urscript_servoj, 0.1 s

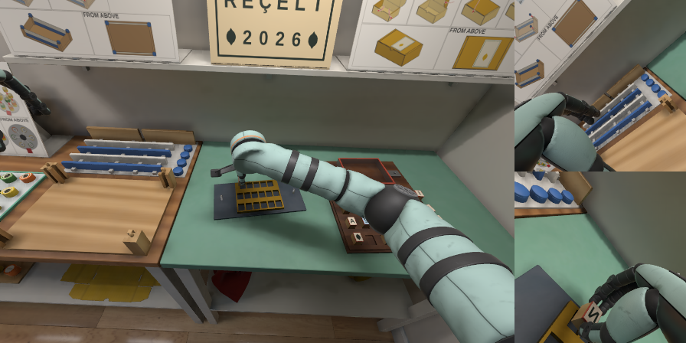R joints 76 29 -55 84 64 -98 93, 638 -32 57, 0 0 -100, 100 1 0, 19, tips 13 24 105, 20 56 105, 5 55 105. L joints 105 94 -62 113 119 -97 75, 523 305 328, 0 0 -100, -100 0 0, 81, tips 13 10 103, 18 -89 104, 3 -90 105. Torso joints 187. Base. Camera 208 -10 509, 70 -11 -70, -13 -99 3
servoj([1.3294, 0.5113, -0.9619, 1.4724, 1.1245, -1.7046, 1.6224]) # right
rq_move(195) # right
set_thumb([0.013, 0.024, 0.105]) # right
set_index([0.020, 0.056, 0.105]) # right
set_middle([0.005, 0.055, 0.105]) # right
servoj([1.8257, 1.6433, -1.0790, 1.9644, 2.0704, -1.6864, 1.3146]) # left
rq_move(0) # left
set_thumb([0.013, 0.010, 0.103]) # left
set_index([0.018, -0.089, 0.104]) # left
set_middle([0.003, -0.090, 0.105]) # left
set_torso([0.187])
set_base([0.000, 0.000, 0.0000])

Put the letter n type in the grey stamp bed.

servoj([1.3257, 0.5136, -0.9615, 1.4727, 1.1137, -1.6937, 1.6225]) # right
rq_move(242) # right
set_thumb([0.013, 0.035, 0.102]) # right
set_index([0.020, 0.051, 0.104]) # right
set_middle([0.005, 0.049, 0.103]) # right
servoj([1.8252, 1.6434, -1.0790, 1.9640, 2.0704, -1.6854, 1.3138]) # left
set_base([0.000, 0.000, 0.0001])
